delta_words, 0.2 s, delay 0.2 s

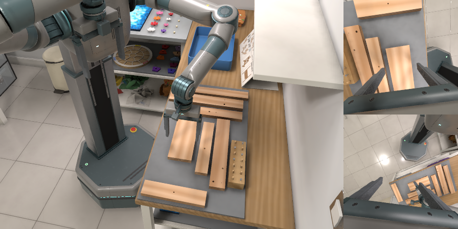R -220 551 781, 0 100 0, 68 0 73, 128. L 35 931 807, 0 100 1, -98 0 21, 114. Base. Camera 1818, -1 71 71, 100 1 0

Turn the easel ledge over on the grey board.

R right 0 tipaway 0 L down 3 tipaway 0 B500500500
